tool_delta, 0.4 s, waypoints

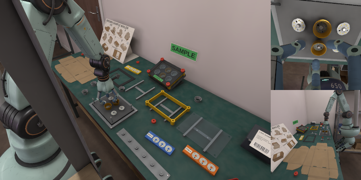R -180 614 641, 1 100 1, 27 0 -96, 49, tips 0 -33 147, 28 16 147, -28 16 146. Base. Camera 694, -2 65 76, 100 4 0

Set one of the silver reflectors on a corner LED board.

R550428484500500446500t500500500i501500500m499501500 B500500500
